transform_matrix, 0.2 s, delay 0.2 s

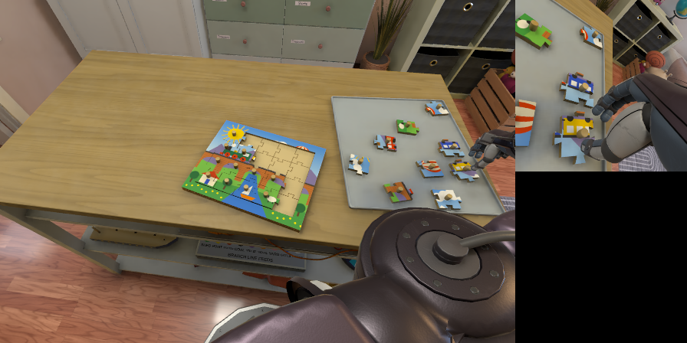R 118 -677 55, 0 0 -100, 48 -88 0, 30, tips 13 18 105, 19 61 106, 6 61 105, -8 34 55, -18 33 50. Base. Head -34 55. Camera 108 -45 530, 48 -32 -82, -57 -82 0
matrix: 0.879 0.476 0.004 0.118 0.476 -0.879 0.001 -0.677 0.004 0.001 -1.000 0.055; gripper: 0.030; thumb: 0.013 0.018 0.105; index: 0.019 0.061 0.106; middle: 0.006 0.061 0.105; ring: -0.008 0.034 0.055; little: -0.018 0.033 0.050
base: 0.000 0.000 0.000
head: -0.602 0.958

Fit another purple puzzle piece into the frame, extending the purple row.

matrix: 0.879 0.476 0.004 0.119 0.476 -0.879 0.002 -0.678 0.004 0.001 -1.000 0.030; gripper: 0.012; thumb: 0.013 0.027 0.105; index: 0.020 0.049 0.106; middle: 0.006 0.052 0.106
